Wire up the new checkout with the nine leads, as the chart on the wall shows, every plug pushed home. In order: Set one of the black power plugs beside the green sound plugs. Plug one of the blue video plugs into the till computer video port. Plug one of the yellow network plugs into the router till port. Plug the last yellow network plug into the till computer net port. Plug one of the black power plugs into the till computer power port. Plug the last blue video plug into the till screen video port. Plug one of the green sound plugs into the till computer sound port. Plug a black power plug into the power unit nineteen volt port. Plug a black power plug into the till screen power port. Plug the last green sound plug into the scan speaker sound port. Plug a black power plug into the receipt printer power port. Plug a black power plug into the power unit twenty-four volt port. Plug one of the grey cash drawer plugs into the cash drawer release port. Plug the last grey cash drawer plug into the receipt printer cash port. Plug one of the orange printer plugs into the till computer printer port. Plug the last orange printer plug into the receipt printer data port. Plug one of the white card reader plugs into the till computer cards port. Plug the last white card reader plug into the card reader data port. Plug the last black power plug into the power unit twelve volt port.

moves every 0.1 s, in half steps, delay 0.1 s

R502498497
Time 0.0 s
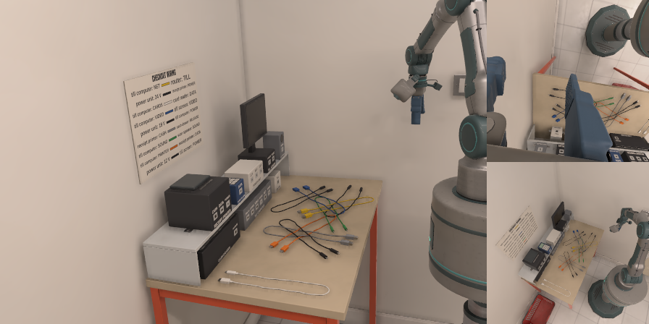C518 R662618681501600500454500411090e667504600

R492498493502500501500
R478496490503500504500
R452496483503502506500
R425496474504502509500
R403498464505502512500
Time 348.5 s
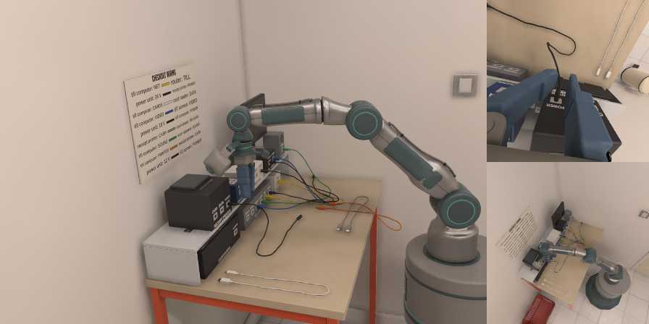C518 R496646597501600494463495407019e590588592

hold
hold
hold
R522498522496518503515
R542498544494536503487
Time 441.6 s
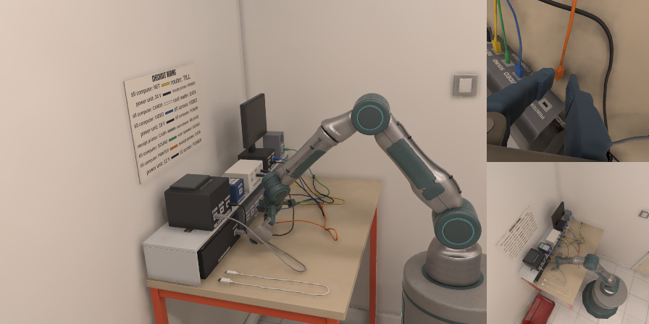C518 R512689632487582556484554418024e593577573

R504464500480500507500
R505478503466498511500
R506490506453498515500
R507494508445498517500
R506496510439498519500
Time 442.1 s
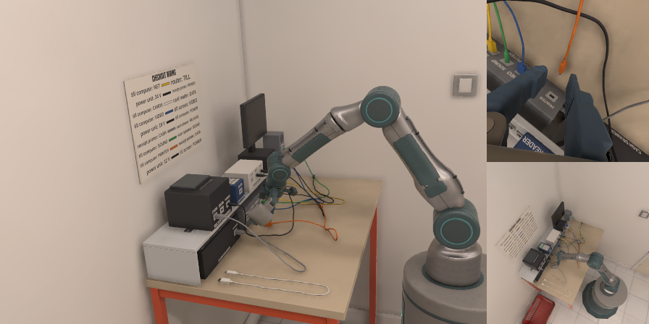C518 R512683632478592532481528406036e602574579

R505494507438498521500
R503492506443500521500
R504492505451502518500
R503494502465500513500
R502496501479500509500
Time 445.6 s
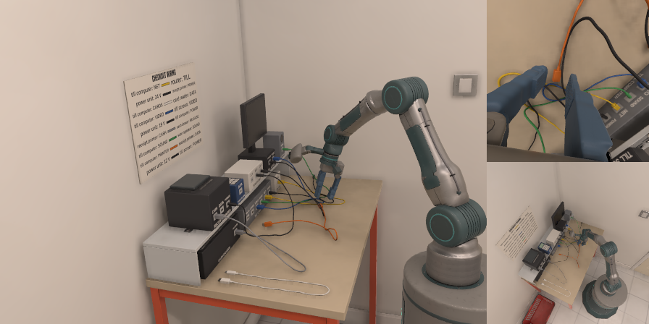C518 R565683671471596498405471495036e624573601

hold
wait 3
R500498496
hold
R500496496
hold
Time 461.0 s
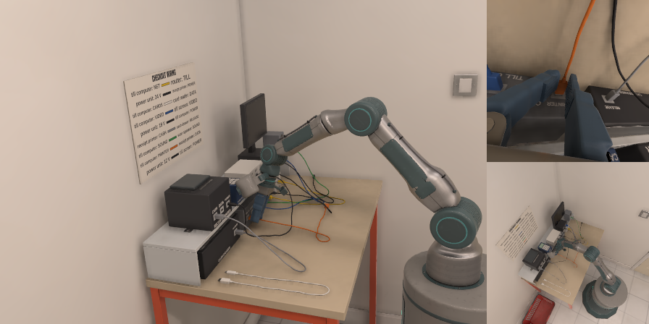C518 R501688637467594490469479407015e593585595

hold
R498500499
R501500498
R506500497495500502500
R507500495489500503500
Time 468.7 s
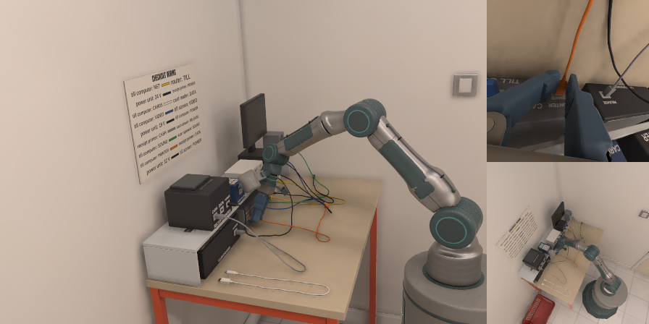C518 R501687637463591480470468410015e593587599

hold
R495500502
R497500501
R503500499502500501500
R508500498504500500500
R508500498505500498500
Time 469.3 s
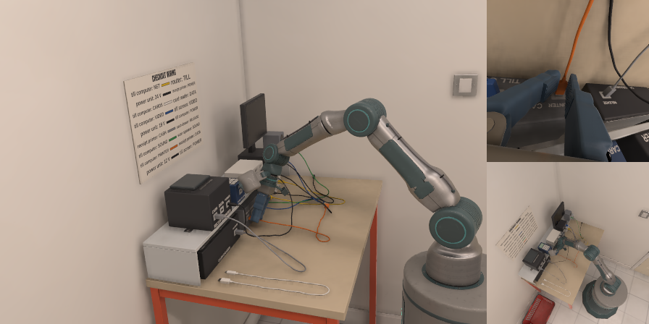C518 R501688637463591482470469410015e594586598

R507500499504500497500
R503500502
R501500503
R498500503
hold
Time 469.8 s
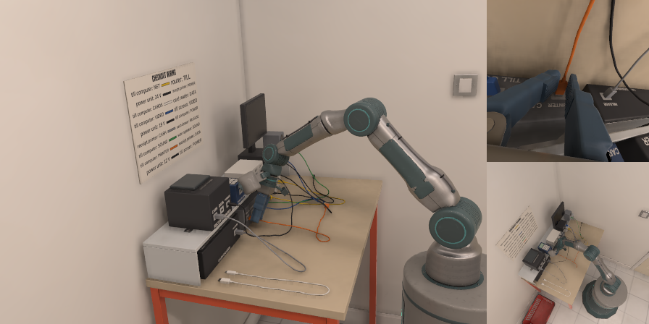C518 R501688637464592483470471409015e593586597

R498500503
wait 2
R495500504499502502500
R494498503496502503500
R494498503495502502500
R491498504495502502500
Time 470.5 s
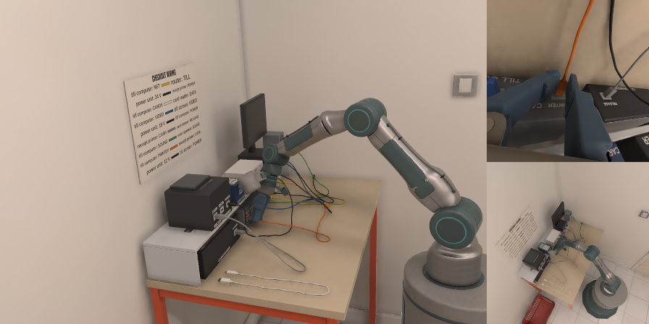C518 R501688637463591481470469410015e593587598

R491498504
hold
hold
R494498503
R497498501
R504498500
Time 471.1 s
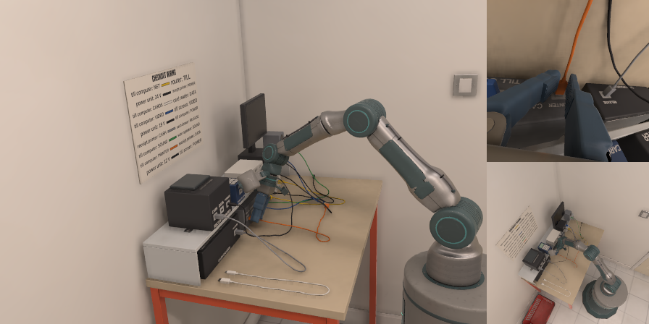C518 R501687637463591480469468410015e593587598

R511498497
R520498493502500501500
R529496489
R535494487503502499500
R527494488505502498500
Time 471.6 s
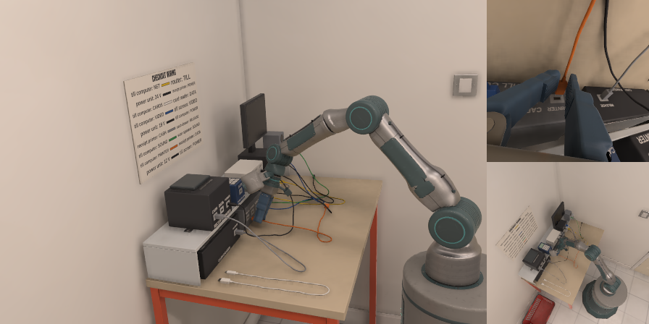C518 R505687635462591482469469410015e597583596

R519496490
R513496493
R506496497501500498500
hold
R501498498
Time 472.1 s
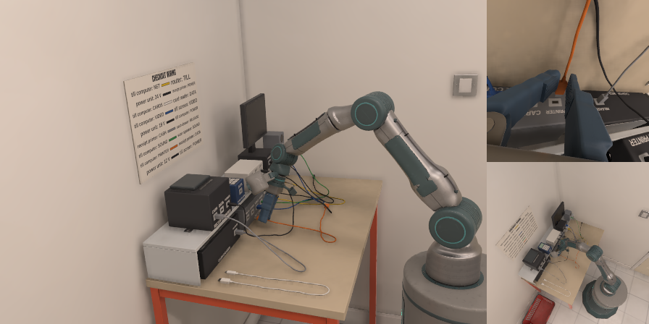C518 R508687634464592484468472409015e598581594

hold
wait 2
R498498499
R493498501
R485498503499500502500
R478498506497502501500
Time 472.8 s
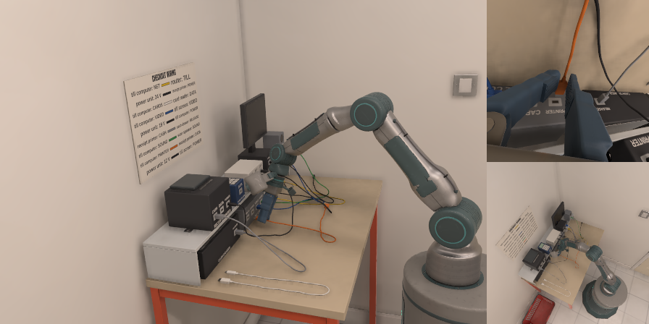C518 R506687634463592484468471410015e597582595

R478500506497502501500
R481502505499502502500
R487502502
R493498501
R497498501
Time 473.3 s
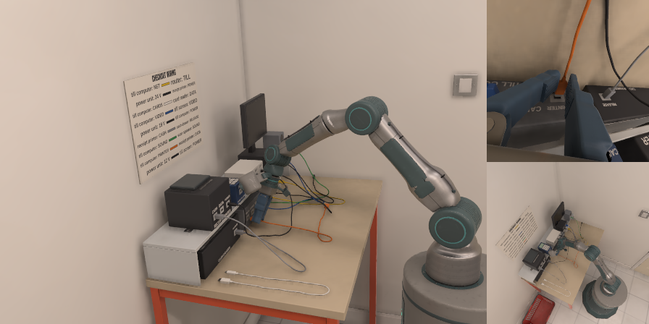C518 R502688636463591483467470410015e594585597

hold
hold
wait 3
R498498499
R496498500
R493498501
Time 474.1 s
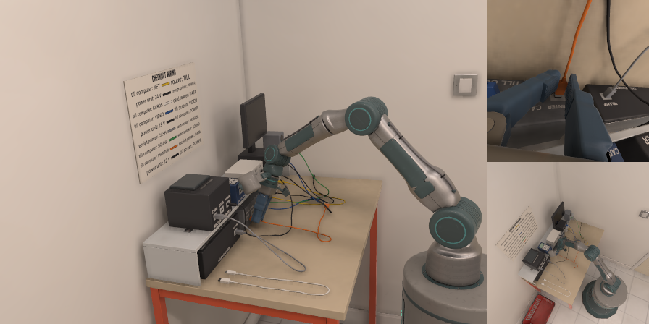C518 R501688636463591483467470410015e594586597

R495498502
R495498502
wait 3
R500498500
R503498499
hold
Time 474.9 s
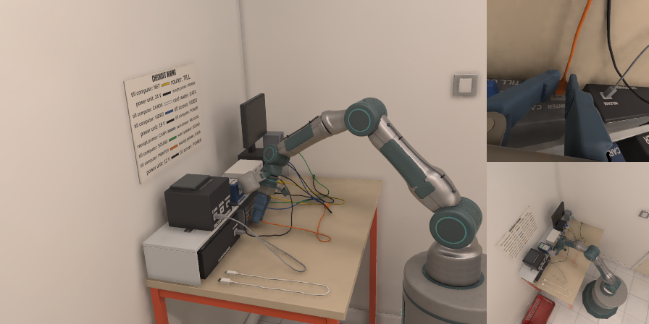C518 R501688636463591483468470410015e594586597

hold
R500496500
R497496501
R496498503
R495498502
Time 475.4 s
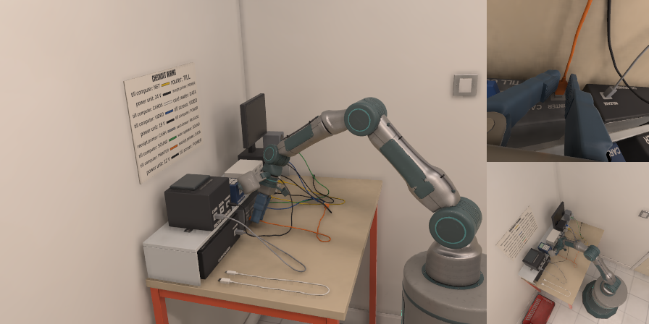C518 R501688636463591483467470410015e594586597

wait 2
R497496501
R500496500
R503496499
R504496500
hold
R503494499
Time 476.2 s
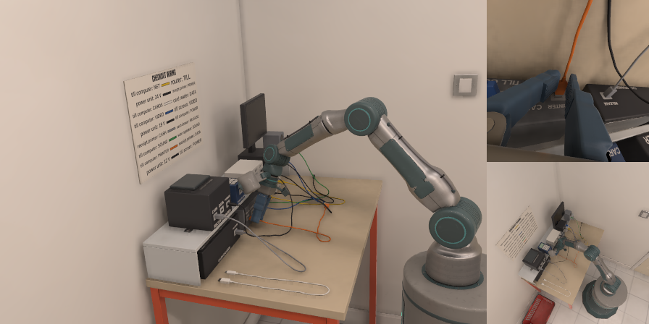C518 R501688636463591483467470410015e594586597

R503494499
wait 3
R498496499
R496496500
R495496502
R494496503
hold
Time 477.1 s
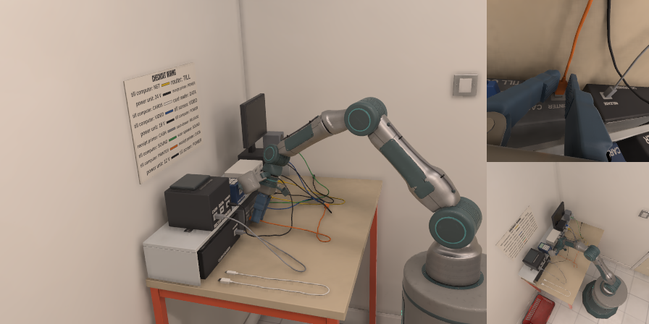C518 R501688636463591482467470410015e593586597

hold
R499494502
R502494501
R505494498
R508494498
hold
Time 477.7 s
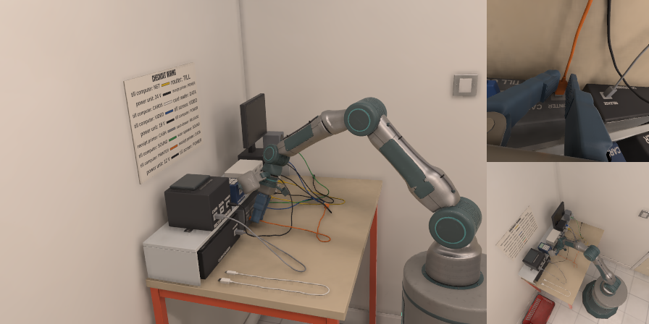C518 R502688636463591483467470410015e594585597

R504494497
hold
hold
R501498498
R498498499
R495498502
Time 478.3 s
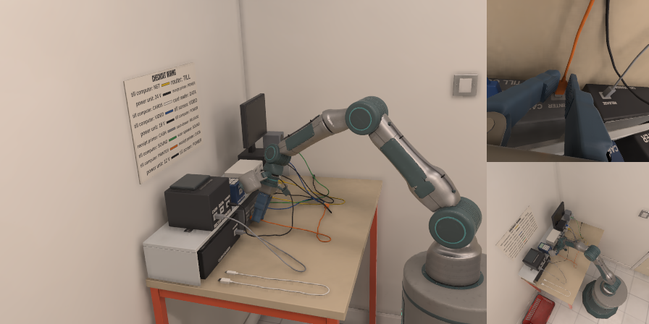C518 R502687636463591483467470410015e594585597

R495498502
R494496503
R494496503
hold
hold
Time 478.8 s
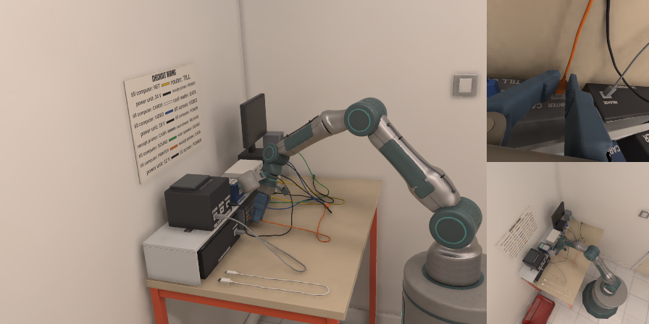C518 R501687636463591482467470410015e593586597

R499496502
R502498501
R508498498
R516498495
R524494490
R527492488
R524490490
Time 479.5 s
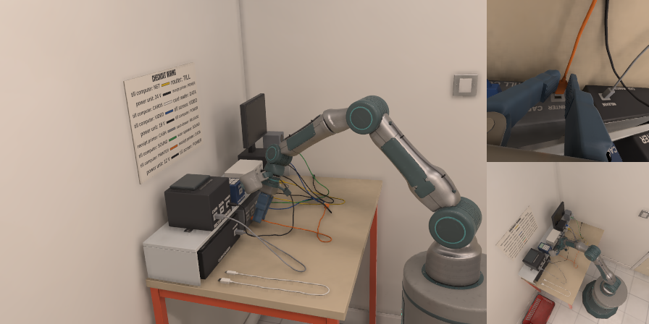C518 R504687635462591483467470410015e597583596

R518494492
R510494494
hold
hold
hold
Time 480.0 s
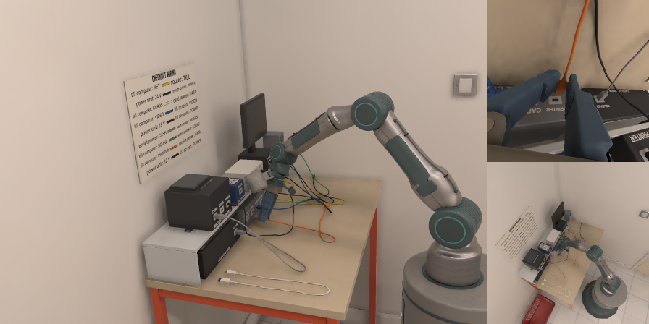C518 R507686634463591483467470410015e598581595

R521510500503504506500
R538524501507508513500
R537530500507508513500
R521528500
R507520499502502501500
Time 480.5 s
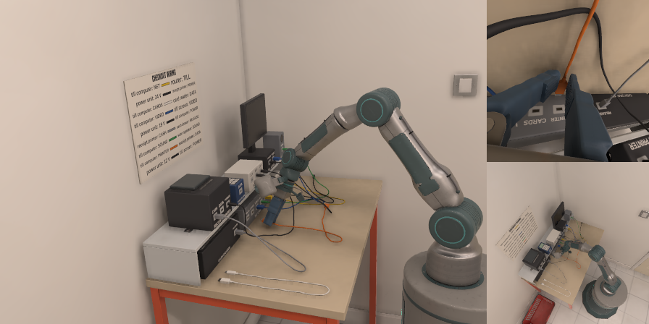C518 R513693634456589488466471411015e602579594

R504510497
R502502497
hold
hold
hold
R503498499500500500510
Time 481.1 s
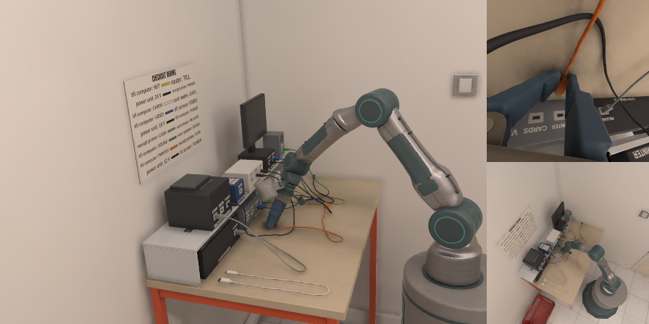C518 R513694634455589488465471411015e602579594

R503498499500500500506
hold
hold
R500500500
R499490497
R499482497
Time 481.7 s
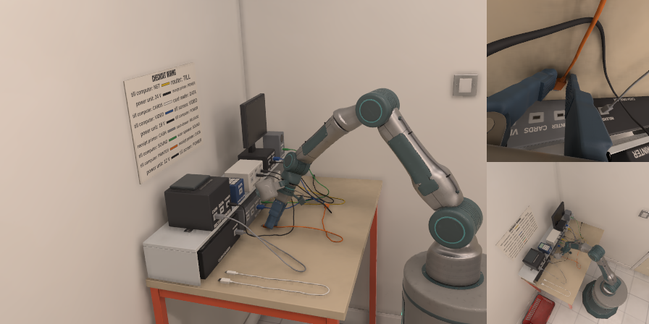C518 R513693634456589488465471411021e602579594

R502468497
R502462497501496498479
R507472495501488494500
R514488496505480487500
R520498497510466478500
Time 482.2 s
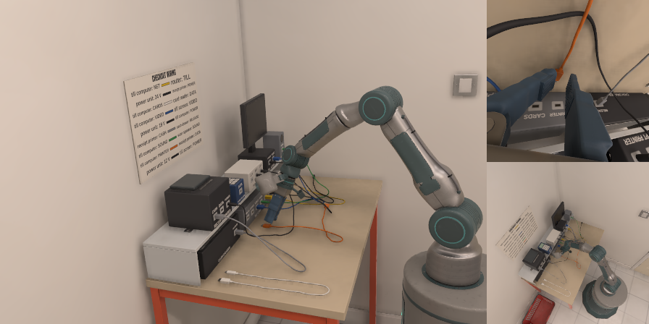C518 R514687634459590487469473409011e603577592

R527502497514454471500
R533504498517448469500
R534502496522448469500
R531500497523452471500
R528500499523460476500
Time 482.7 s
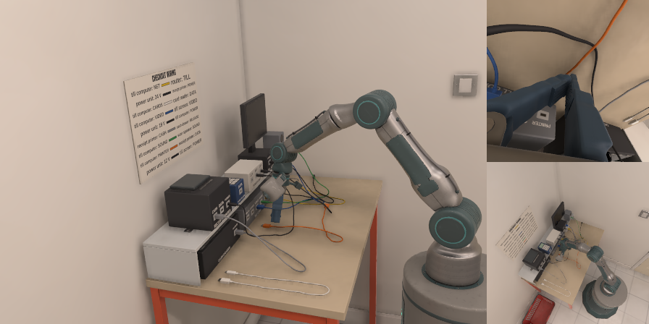C518 R521688633488599491505491401000e598580591

R520500502516472484500
R513498498510482490500
R507498499506492494500
R503498499
hold
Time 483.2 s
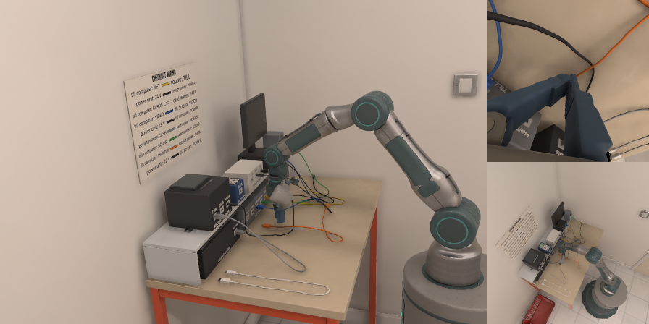C518 R525688634500600500523500403000e597580589

hold
hold
R501504498500500500540
R499510497500500500540
R499516497500500500540
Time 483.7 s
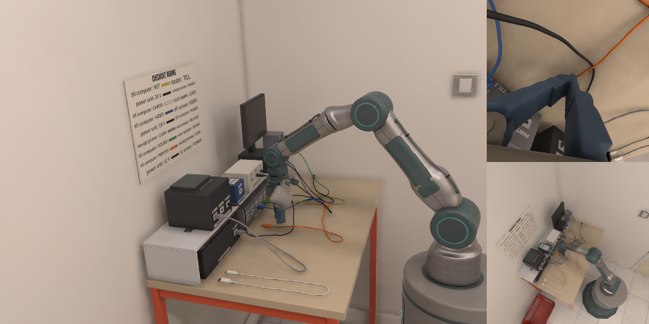C518 R524690633501600500523500403006e596580589

R499520497500500500540
R499518497500500500534
R501514498
R501510498
R503506499
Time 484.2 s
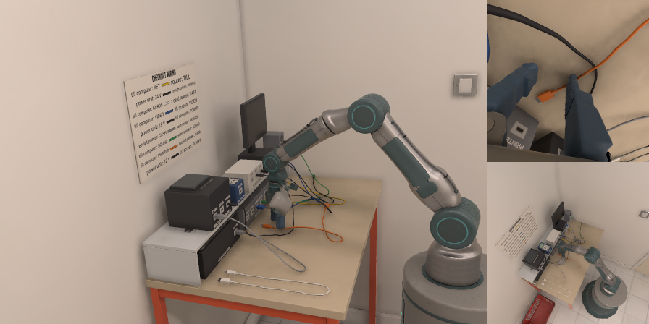C518 R524694633501600500523500403050e594582590

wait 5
R501500498
R499500497
R498500495
R496502491
R495502488
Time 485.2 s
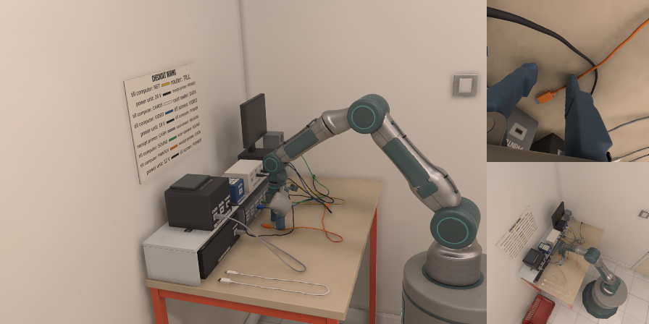C518 R524694633501600500523500403050e594582590

R496500486
R496502486
R497502489
R498502492
R499502493
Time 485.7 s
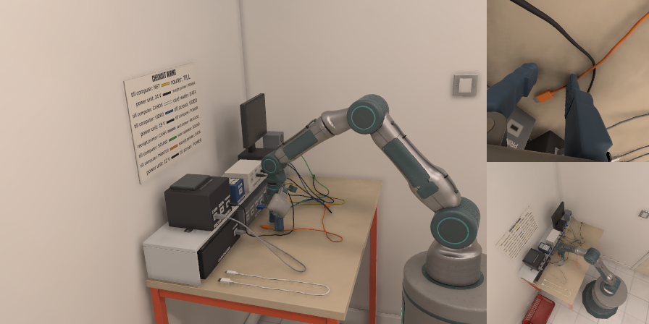C518 R522694631501600500523500403050e593582589

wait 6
R502504497
R502506497
R500506496
R499506493
R497506489
R496506486
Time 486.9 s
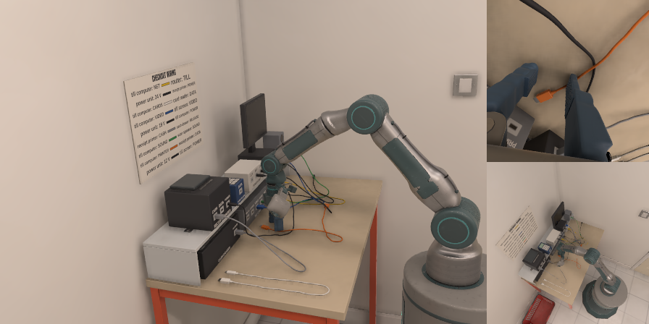C518 R522694630500600500523500403050e593582588

R497506485
R496506486
R496506486
R497506489
hold
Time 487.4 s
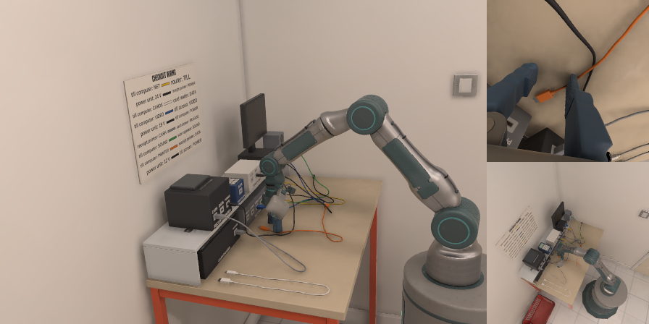C518 R521694628501600500523500403050e592582587

R501506494
hold
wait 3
R502500497
R502492497
R502478497
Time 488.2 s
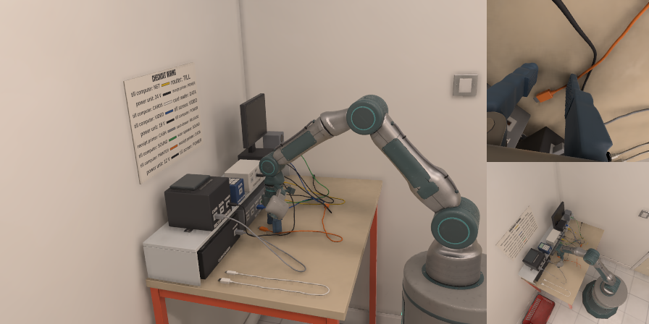C518 R520694627501600500523500403050e593582587

R502462497
R503452499
R503454499499500502472
R506464497496502500500
R513478493488508498500
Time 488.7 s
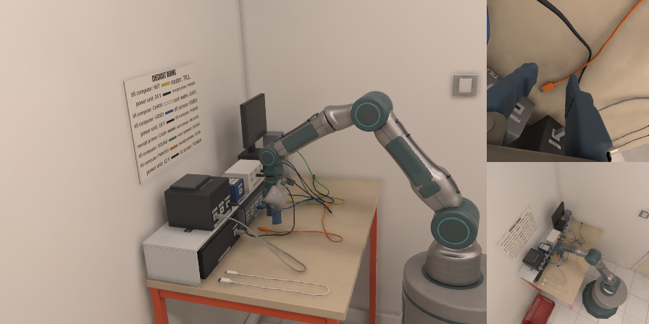C518 R521684626500600499523499403050e596579585

R526494490475516495500
R537502484464524494500
R546508480456530494500
R549508477449532497500
R550506475447534500500
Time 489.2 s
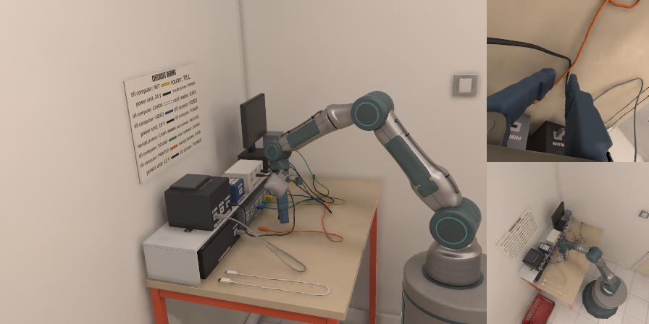C518 R530685622500594467501467406022e598581594

R548504476447534505500
R545504477450532507500
R538504480458528506500
R528502486469520506500
R517500491480512503500
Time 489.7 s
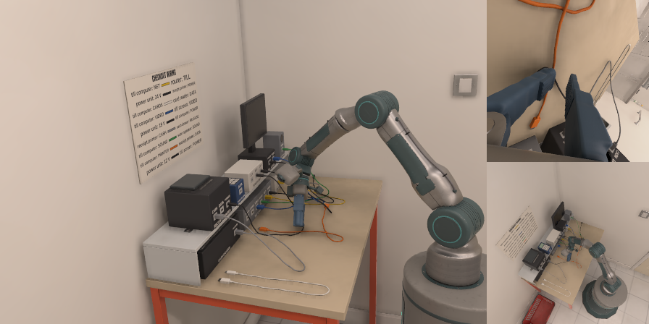C518 R541687617482572433481431430022e604583604

R507498495490506501500
hold
hold
hold
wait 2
R481478505511506501513
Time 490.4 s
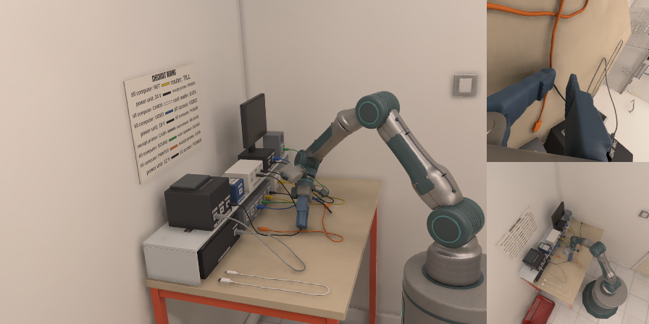C518 R541687617480570432480429432022e605583605

R449462517527516506500
R386462540558532511500
R340478562582544518500
R358490554570538518500
R413502534545522514500
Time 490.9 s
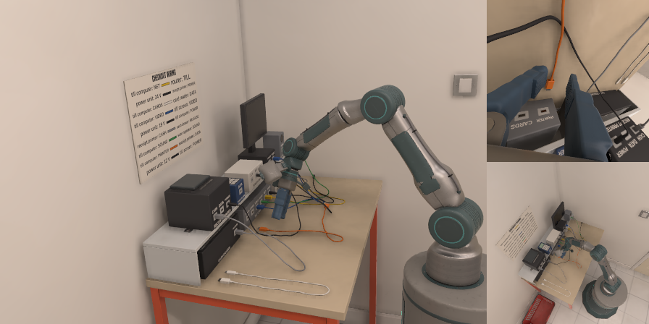C518 R513681627461589478465464414035e604576591

R464506519523510508500
R488502505509504505500
hold
hold
R503506499502502501484
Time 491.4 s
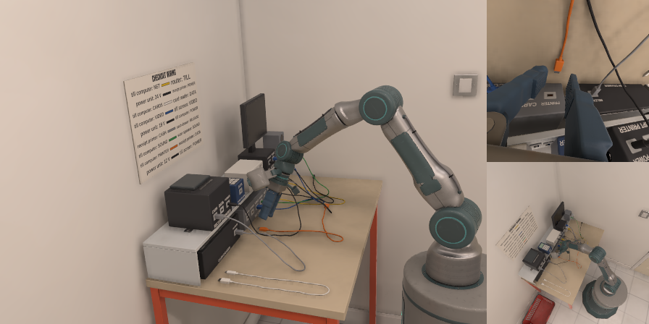C518 R508682630457590488462471412035e603576589

R503516499502504501500
R501532498502506501500
R498542499502506501500
R498540499
R501532498502502501500
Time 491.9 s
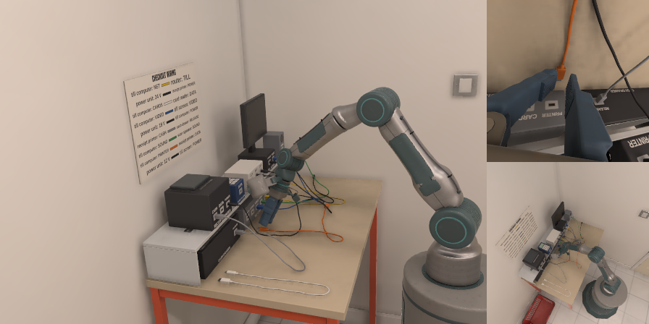C518 R508691630456590491459472413019e601578591

R503522499
R503516499500502500500
R501510498
R501508498
hold
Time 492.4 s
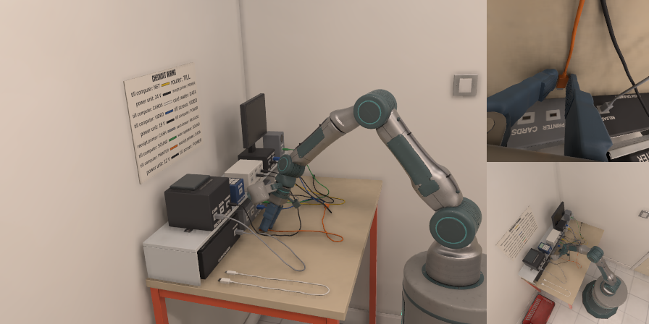C518 R508694630456590492458472414019e599579591

hold
R500506496500500500482
hold
hold
hold
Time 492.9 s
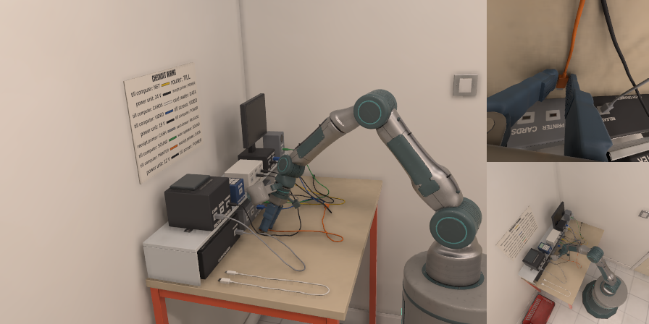C518 R508694630456590493458473413015e599579591

hold
hold
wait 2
R500498496
R501486498498498499500
R503460506497494501500
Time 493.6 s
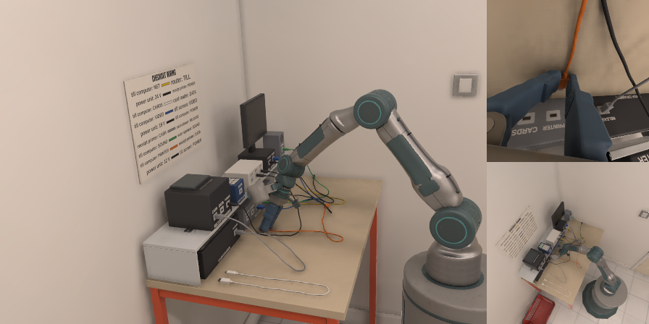C518 R508693630457590492458472413014e599579591

R505440516495490502500
R501446523494490503500
R497470526493490501500
R495492518
R495502509
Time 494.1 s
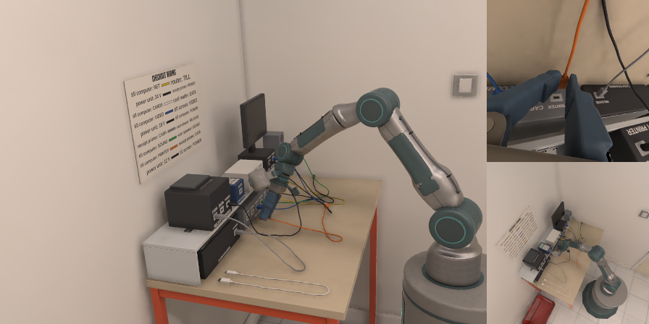C518 R508684635457589484465468412014e601580594

R497504501
hold
hold
hold
hold
R496496500501498503500
